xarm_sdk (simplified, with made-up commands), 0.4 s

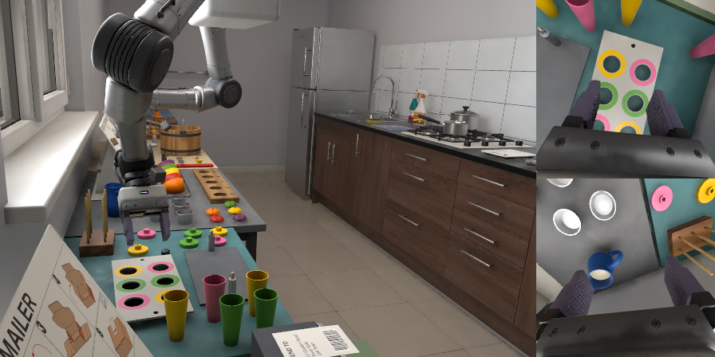R 244 -183 985, 1 15 -99, 18 97 15, 94. L 228 289 912, -10 61 -79, 99 16 0, 62. Base. Camera 265 1199 1262, -30 -92 -24, -95 30 4
right.set_servo_cartesian([244.5, -182.6, 984.6, 171.3, -0.8, 169.8])
right.set_gripper_position(850)
left.set_servo_cartesian([227.9, 288.6, 911.8, -179.8, -37.8, 99.0])
left.set_gripper_position(561)
base.move(0.0, 0.0, 0.0)

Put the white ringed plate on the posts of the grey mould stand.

right.set_servo_cartesian([244.4, -182.6, 984.6, 171.3, -0.8, 169.8])
left.set_servo_cartesian([229.2, 286.8, 866.6, -179.8, -40.0, 93.6])
base.move(0.0, 0.1, 0.0)
